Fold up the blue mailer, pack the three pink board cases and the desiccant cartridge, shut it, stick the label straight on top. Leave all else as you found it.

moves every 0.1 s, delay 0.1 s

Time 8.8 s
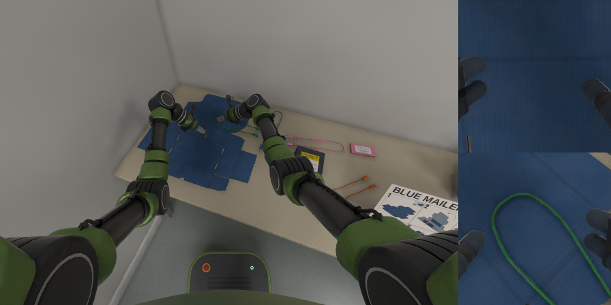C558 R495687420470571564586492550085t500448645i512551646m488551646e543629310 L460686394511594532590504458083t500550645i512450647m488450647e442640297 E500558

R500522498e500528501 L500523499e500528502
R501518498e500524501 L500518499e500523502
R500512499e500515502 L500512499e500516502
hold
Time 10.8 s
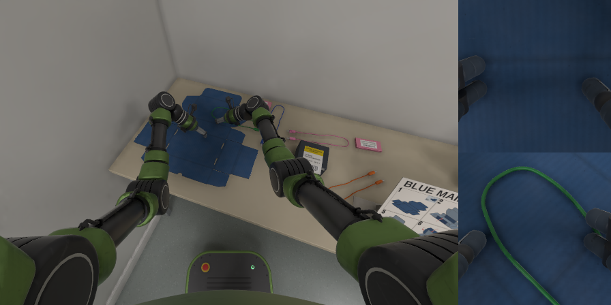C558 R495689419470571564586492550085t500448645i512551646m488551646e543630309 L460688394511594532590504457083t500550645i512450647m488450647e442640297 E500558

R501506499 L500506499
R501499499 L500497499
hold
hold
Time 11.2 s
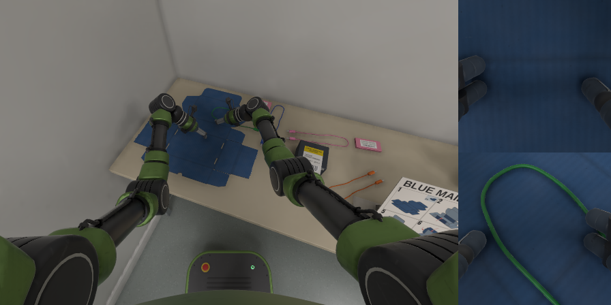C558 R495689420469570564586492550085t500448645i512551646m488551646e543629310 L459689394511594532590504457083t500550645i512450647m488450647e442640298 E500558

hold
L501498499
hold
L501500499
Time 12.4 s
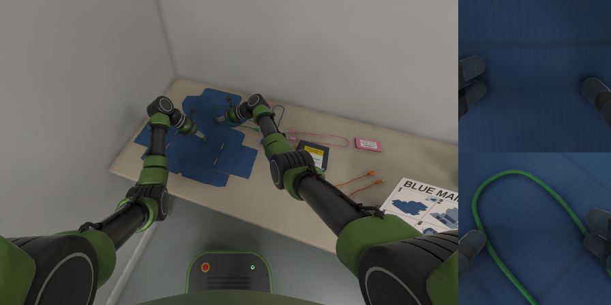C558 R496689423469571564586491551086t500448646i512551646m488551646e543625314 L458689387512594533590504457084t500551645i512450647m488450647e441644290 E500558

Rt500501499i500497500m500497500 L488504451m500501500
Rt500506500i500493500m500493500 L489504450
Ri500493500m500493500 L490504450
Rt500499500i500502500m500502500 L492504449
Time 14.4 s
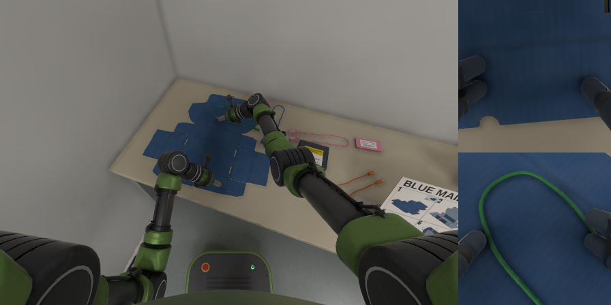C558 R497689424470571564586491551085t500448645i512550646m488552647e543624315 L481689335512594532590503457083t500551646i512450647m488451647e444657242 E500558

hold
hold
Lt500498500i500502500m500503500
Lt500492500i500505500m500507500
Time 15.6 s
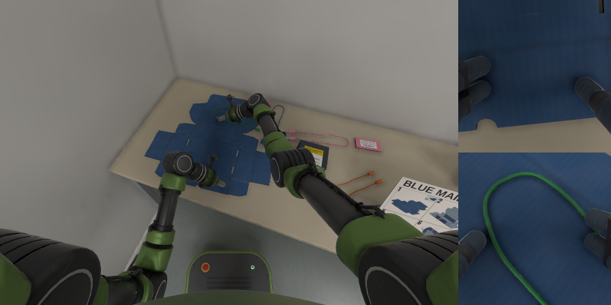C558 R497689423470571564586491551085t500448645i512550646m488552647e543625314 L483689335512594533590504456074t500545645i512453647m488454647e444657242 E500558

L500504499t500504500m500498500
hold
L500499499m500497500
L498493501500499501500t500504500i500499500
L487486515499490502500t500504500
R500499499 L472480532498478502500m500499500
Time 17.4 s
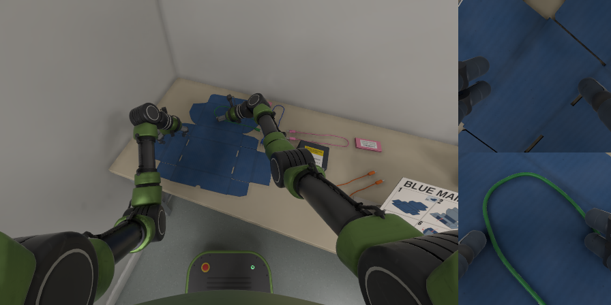C558 R497689423470571564586491551085t500448645i512550646m488552647e543625314 L433683387483596521590507542074t500546645i512455647m488455647e439648284 E500558

L469517532502470500500
L483517517502481500500t500501500
L495514502
L502510492
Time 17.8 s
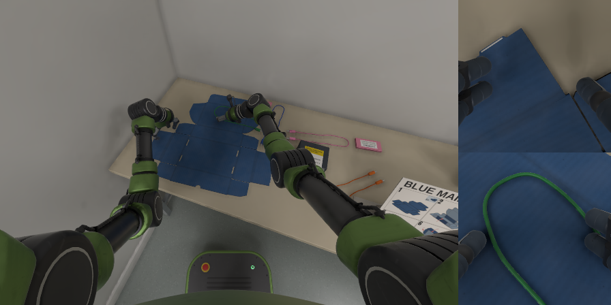C558 R497689423470571564586491551085t500448645i512550646m488552647e543625313 L425688395479596517576506564073t500546645i512455647m488456647e437645289 E500558

L503506482
L501502475500501500500
L499502471500502500500
L497502470
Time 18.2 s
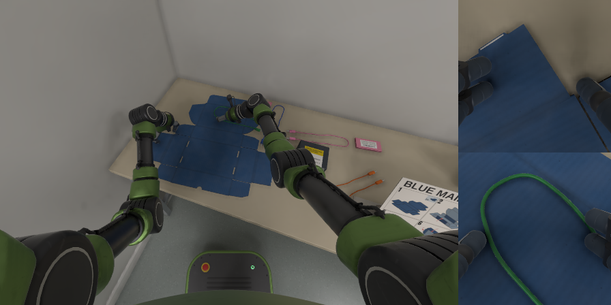C558 R497689423470571564586491551085t500448645i512550646m488552647e543625314 L425689389478596517576506565072t500545645i512455647m488457646e438648283 E500558

L496502471500502500500
L496502472500502500500
L497502478m500497501
Lt500501500m500496501
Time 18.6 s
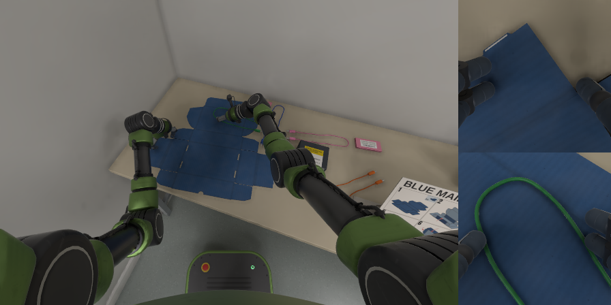C558 R497689423470571564586491551085t500448645i512550646m488552647e543625314 L424689381478596518577506563071t500545645i512455647m488458646e438651276 E500558

hold
Lm500495501
Lm500495501
Lm500494501
hold
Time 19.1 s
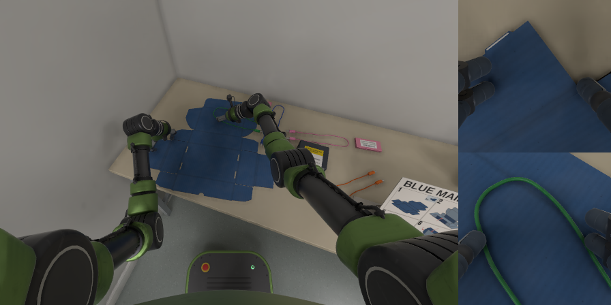C558 R497689423470571564586491551085t500448645i512550646m488552647e543625314 L423689380478596518577506563073t500546645i512455647m488457647e438651276 E500558

L500504497
L500505496499501500500m500494500
L498505488499502500500
L495505477499504500500
L493505467499505500500t500499500m500495500
L492505462499507500500m500497500
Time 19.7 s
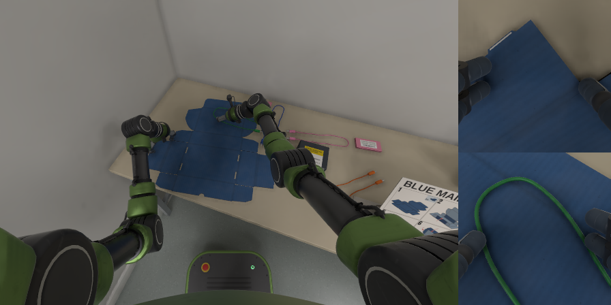C558 R497689423469571564586491551086t500448645i512550646m488552647e543625314 L422690376479596518579506561077t500548645i512455647m488452647e438652272 E500558

L492505460499507500500t500492500i500504500m500505500
L492505460499507500500t500485499i500510499m500512499
L492505460499507500500t500478498i500515498m500518499
L492504460499507500500t500481499i500510499m500515500
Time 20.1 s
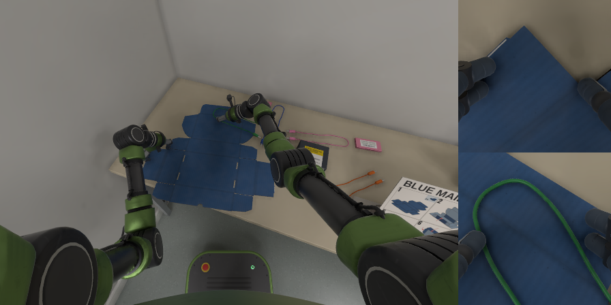C558 R497689423469571564586491551086t500448645i512550646m488552647e543625314 L420690366480596520582506557070t500544645i512461646m488454646e439654265 E500558

L492504460499507500500t500491500i500501500m500508501
L493504461499507500500t500500501i500495501
L495504470499506500500t500495499i500502500m500508500
Lt500496499i500503500m500506500
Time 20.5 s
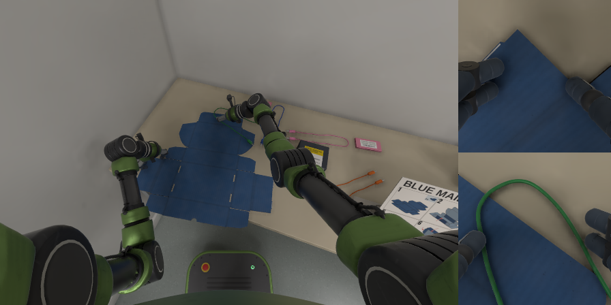C558 R497689423469571564586491551086t500448645i512550646m488552647e543625314 L417690354480596521586507551056t500537645i512465646m488462646e441656254 E500558

Lt500496500i500503500m500504500
L500505495t500497500i500499500
Lt500498500m500503500
hold
R500498498 Lt500499500
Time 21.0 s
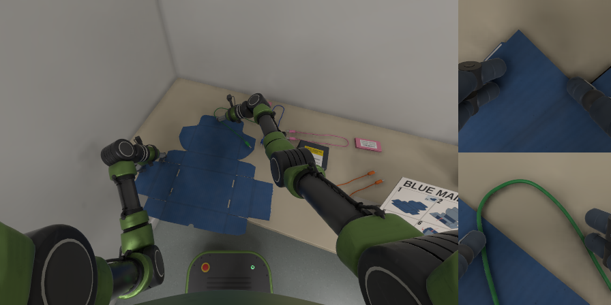C558 R497689423469571564586491551086t500448645i512550646m488552647e543625314 L417690353481596521587506549056t500537645i512467646m488462646e441656253 E500558

R500490498 Li500499500m500502501
R500482498t500503500i500497500m500496500
R503481491498503502500t500507500i500495500m500495500 Lm500501501
R506485482495505504500t500503500i500497500m500498500
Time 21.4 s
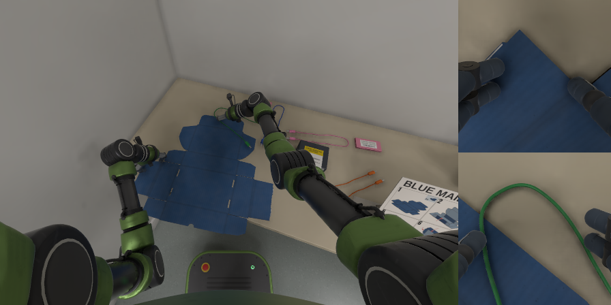C558 R497686423469571564586491551083t500449645i512549646m488550647e543626313 L417690352481596521587507549056t500538645i512466646m488463646e441656253 E500558

R509491473493507505500t500505500i500496500m500497500
R510494469492508506500t500515499i500488500m500488500
R510496468492508506500t500505500i500495500m500495500
R510496468491508506500t500504500i500495500m500495500
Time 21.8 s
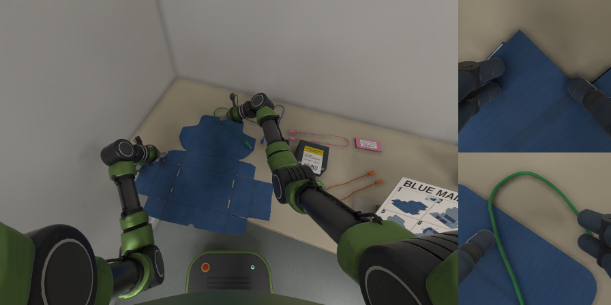C558 R500683415470574561590500544062t500462645i512540646m488541647e545636303 L417690353481596521587507549056t500538645i512466646m488463646e441656253 E500558

R510497468491507506500t500502500i500498500m500498500
R510496468491507506500t500509499i500494499m500494499
R511497468491507506500t500503500i500495500m500495500
R511497468491507506500t500504500i500495500m500495500
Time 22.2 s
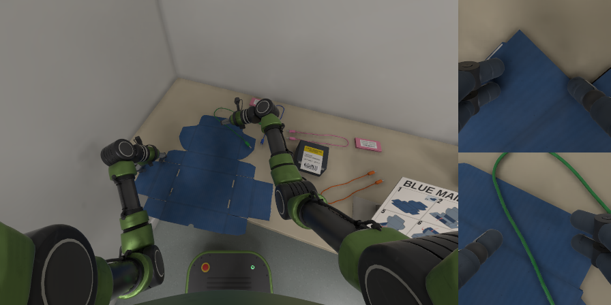C558 R503682405470578556593510536053t500466645i512536646m488537646e548642295 L417690353481596521587507549056t500538645i512466646m488463646e441656253 E500558

R511497468491507506500t500501501i500496501m500495501
R510497468491506506500t500504500i500495500m500495500
R510496469491506506500t500504500i500495500m500495500
R510497469491506505500t500505500i500495500m500495500
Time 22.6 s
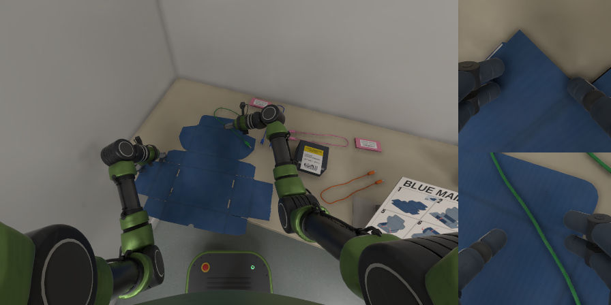C558 R506681395469581550594519528046t500469645i512531646m488532647e550647287 L417690353481596521587507549056t500538645i512466646m488463646e441656253 E500558

R511497469491506505500t500504500i500495500m500495500
R511497469491506505500t500504500i500495500m500495500
R511497468491506505500t500504500i500495500m500495500
R510498469491505505500t500504500i500495500m500495500
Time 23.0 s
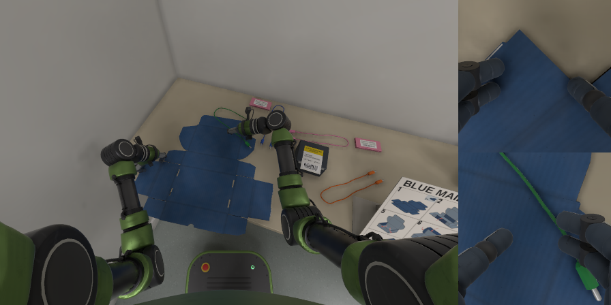C558 R509680386468584544594526520035t500473645i512525646m488526647e552650279 L417690353481596521587507549056t500538645i512466646m488463646e441656253 E500558

R507504476493504504500t500501500i500499500m500499500
R504511486t500511497i500491498m500491498
R502518494t500502500i500498500m500498500
R501519499t500511496i500491497m500490497
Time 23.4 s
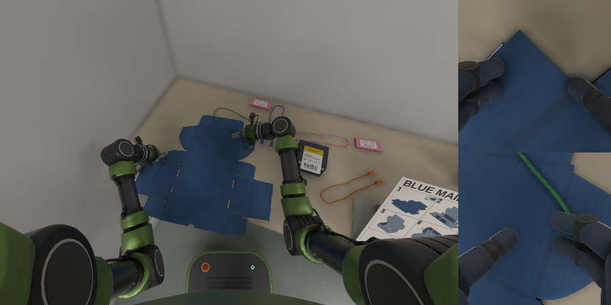C558 R511683380466585540594530515022t500481644i512519646m488520646e553652275 L417690353481596521587507549056t500538645i512466646m488463646e441656254 E500558

R506515506t500496502i500503501m500502501
R511508514 L501504497
R516502521 L501496497
R519501524 L501487497i500499501
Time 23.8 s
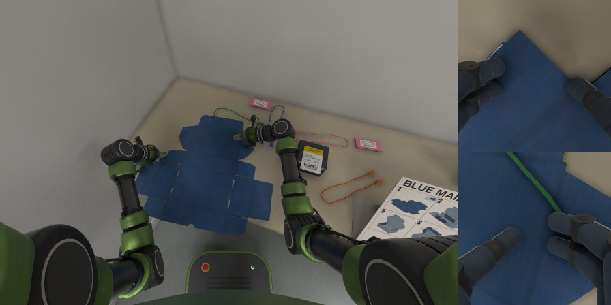C558 R514686383466585540594531515024t500478645i512521646m488517645e553651277 L417690353481596521587507549056t500538645i512466646m488463646e441656254 E500558

R520502525m500506502 L501484499502504498500t500500501i500498501m500500501
R521502526m500508502 L501484501505507497500t500501500i500497500
R519503526m500510503 L501489504508509496500t500502500i500497500m500499500
R518504527m500511503 L502491507509510496500t500499500i500501500m500502500
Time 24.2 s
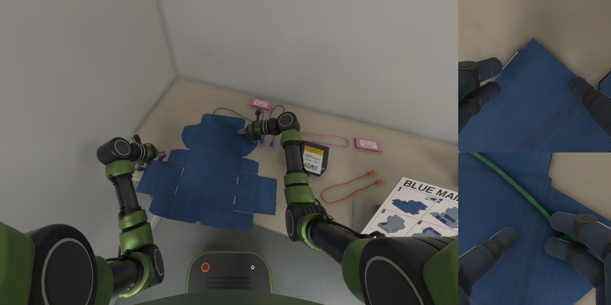C558 R520686391466585540594531515025t500477646i512522646m488516644e555648285 L418685353484596525589503545058t500538645i512464647m488463647e441656254 E500558

R516504527m500513504 L503493510510510496500t500495500i500504500m500503500
R515504528m500514504 L504494514510510496500t500498500i500502500
R515504529m500515504 L506495518510509495500t500495499i500504499m500504499
R514503528m500516504 L506495522511508495500t500485497i500512498m500512498
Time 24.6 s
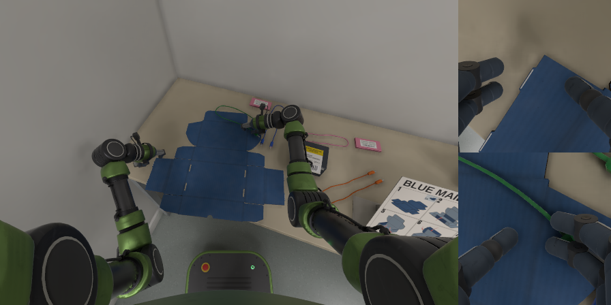C558 R524686399466585540594530515025t500477646i512522646m488516645e556645292 L418684356491593535593496536053t500535645i512466647m488465647e441656254 E500558

R510491518m500517504 L508496526511508495500t500495500i500505500m500505500
R505478507t500503500i500497500m500508503 L509496529511507496500t500497501i500504501m500504501
R505472503506496501500t500506498i500496499m500496499 L510496532511507496500t500501501m500500501
R508473505512492501500t500515495i500489497m500481495 L511496535511506496500t500490498i500507499m500508499
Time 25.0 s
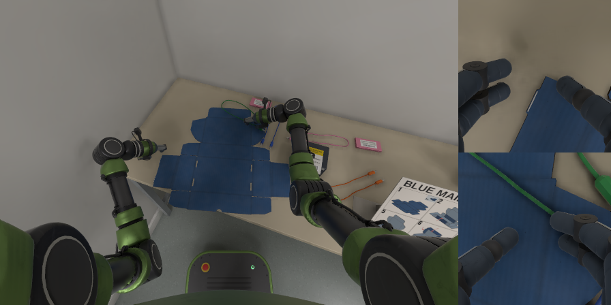C558 R526682404466585540594530515027t500479645i512520646m488526648e558640297 L421682365499588547596487526039t500528645i512472647m488472647e438656257 E500558

R519488517518489501500t500502500i500498500m500494498 L512497539511506496500t500496500i500505500m500505500
R528501528520488501500t500499501m500498500 L513498543511505495500t500497501i500505500m500505500
R526507527515491501500t500507498i500494498m500494498 L514498548511505495500t500498501i500504500m500504500
R518506518509494501500t500499501i500499501m500499501 L516498552511504495500t500497501i500504500m500505500
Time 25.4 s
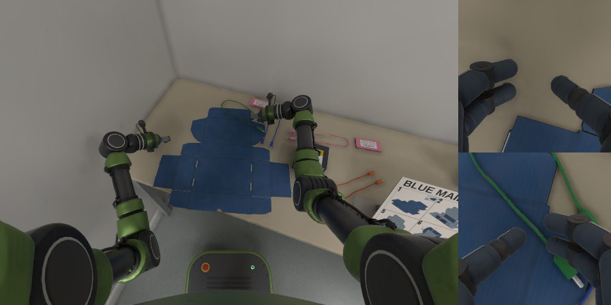C558 R533680411460576551591527532014t500485644i512516646m488516646e562637302 L425681379506582557596480519028t500523645i512478646m488478646e436654265 E500558

Rt500506498i500495499m500495499 L517498555511504496500t500495500i500505500m500505500
Rt500495503i500502502m500502502 L516498556511503496500t500495500i500504500m500504500
R500499499501500500500i500502501 L513499543t500497499i500502500
Rt500496502m500502501 L508499525505501498500t500488495i500509497m500509497
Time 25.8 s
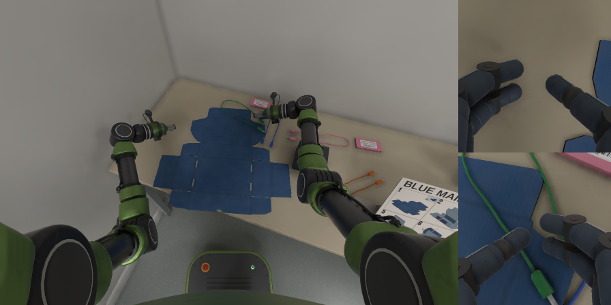C558 R535680413458574553590526535012t500485645i512514646m488515646e563635304 L430681396512575565596474513017t500517645i512483646m488483646e434651275 E500558

Lt500498500i500501500m500502500
L501499502t500491497i500507498m500507498
Lt500505503i500498502m500498502
Lm500498501
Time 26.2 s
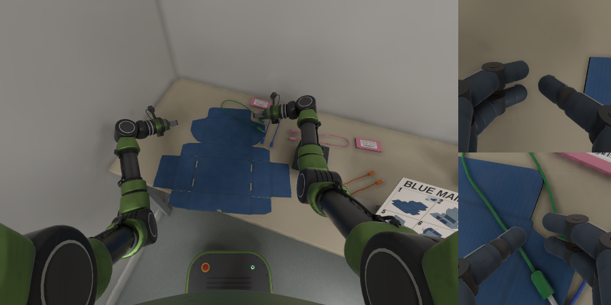C558 R535681413458574553590526535014t500484646i512515646m488515647e563635304 L431681398513574566595473512005t500510643i512488645m488488645e433650277 E500558

R500499497499501499500t500497500i500503500m500503500 L502499499
R504497483492505495500 L520496497498500497500
R507494464483510489500 L542493495495500493500i500499500
R509493448476516485500t500496500i500504500m500504500 L561492493493501490500
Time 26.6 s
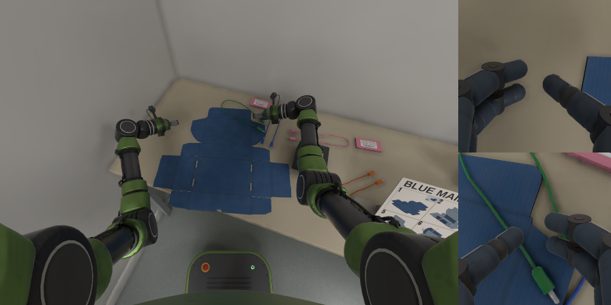C558 R536680409463579549592525529019t500481646i512518647m488518647e562638300 L435680398514575565595471513014t500516646i512485647m488485646e435650276 E500558

R508495439474521483500t500497500i500503500m500503500 L571492493492501490500
R506499438475526483500t500495500i500505500m500505500 L574494494493501490500
R503503440477529484500t500497500i500503500m500503500 L576495495493501491500
R500507446480532486500t500494500i500506500m500506500 L576497496493501491500
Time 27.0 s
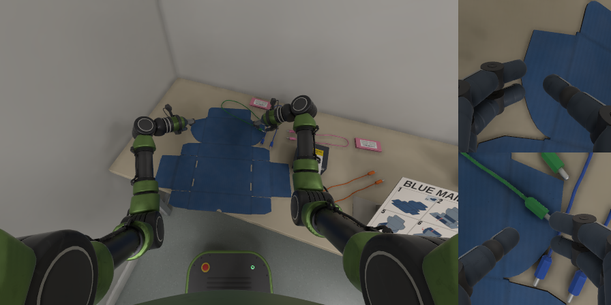C558 R538680391489594532599511501028t500477646i512522647m488522647e557646288 L457679397523578558591462515014t500516646i512485647m488485646e440651276 E500558

R499511452483535488500t500497500i500503500m500503500 L576498496493501491500
R498515463486537490500t500494500i500506500m500506500 L576499496492501491500
R498517473489537492500 L575500496492501491500
R498518484493528494500 L575500497492501492500
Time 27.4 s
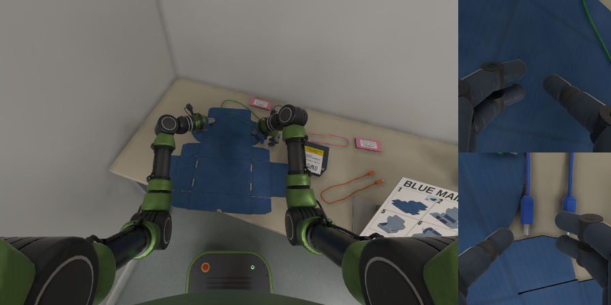C558 R538684378510598516593497463039t500471646i512528647m488528647e553650279 L481678396531580551588455517014t500516646i512485647m488485646e446651278 E500558

R499518491i500502500 L576501497492501492500
R499514496 L576502497492501492500
R500510497 L576504497491501492500
R499506498500501500500 L575505498490501491500
